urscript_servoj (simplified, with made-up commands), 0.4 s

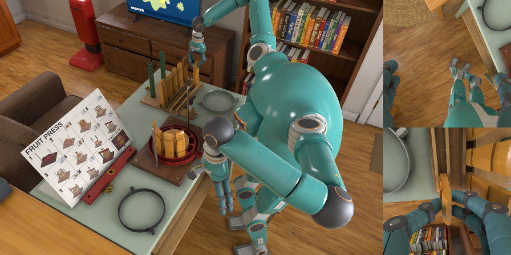R joints 53 127 -75 113 -69 53 -146, 260 -573 146, 5 -3 -100, 80 -60 6, 7, tips 0 -14 145, 12 11 146, -12 10 146. L joints 99 98 -59 111 -64 107 -28, 359 358 367, 1 -1 -100, 34 -94 1, 126, tips 0 75 145, 12 -74 147, -12 -74 147. Torso joints 473. Base. Camera 490 851 1129, -10 -69 -71, -99 14 0
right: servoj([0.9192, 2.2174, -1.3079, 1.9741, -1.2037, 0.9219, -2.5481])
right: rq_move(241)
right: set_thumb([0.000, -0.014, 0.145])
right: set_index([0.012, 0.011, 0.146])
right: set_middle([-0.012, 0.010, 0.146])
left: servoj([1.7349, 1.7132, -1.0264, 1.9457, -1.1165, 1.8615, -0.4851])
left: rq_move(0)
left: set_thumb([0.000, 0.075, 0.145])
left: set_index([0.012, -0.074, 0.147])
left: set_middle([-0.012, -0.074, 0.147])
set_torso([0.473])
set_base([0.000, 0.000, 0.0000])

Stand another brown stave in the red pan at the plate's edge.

right: servoj([0.9242, 2.2277, -1.2989, 1.9750, -1.1946, 0.9365, -2.5534])
right: rq_move(255)
right: set_thumb([0.000, 0.013, 0.129])
right: set_index([0.012, -0.007, 0.137])
right: set_middle([-0.012, -0.012, 0.135])
